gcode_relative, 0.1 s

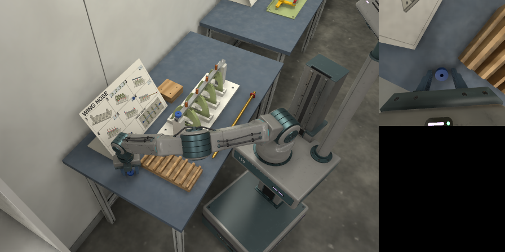R 553 -382 14, 0 0 -100, -85 52 0, 48. Base. Camera 829 341 1255, -41 -47 -78, -75 66 0

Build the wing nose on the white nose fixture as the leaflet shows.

G91 G1 X0.0 Y-0.4 Z-0.1 A0.0 B0.0 C0.0 S8.0
